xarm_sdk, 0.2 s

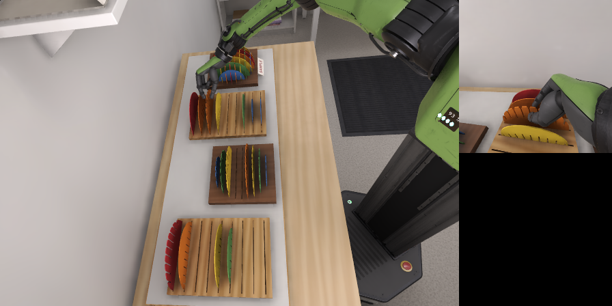R 377 -627 116, 38 51 -77, 78 -62 -2, 4, tips 15 33 124, 16 61 126, 6 43 74, -10 41 66. Base. Camera 556 87 843, -14 -52 -84, -87 48 -15
arm.set_servo_cartesian([377.5, -627.0, 116.2, -178.1, -39.7, 50.5])
arm.set_gripper_position(39)
arm.move_thumb(15.3, 32.6, 124.4)
arm.move_index(15.9, 60.6, 125.9)
arm.move_middle(6.2, 43.5, 74.1)
arm.move_ring(-9.8, 40.5, 65.7)
base.move(0.0, 0.0, 0.0)

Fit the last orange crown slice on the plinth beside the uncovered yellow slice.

arm.set_servo_cartesian([378.2, -627.5, 115.8, -177.8, -39.3, 50.1])
arm.move_thumb(15.4, 32.5, 124.3)
arm.move_index(15.8, 60.5, 125.9)
arm.move_middle(6.2, 43.5, 74.2)
arm.move_ring(-9.7, 40.5, 65.8)
base.move(0.1, 0.0, 0.0)
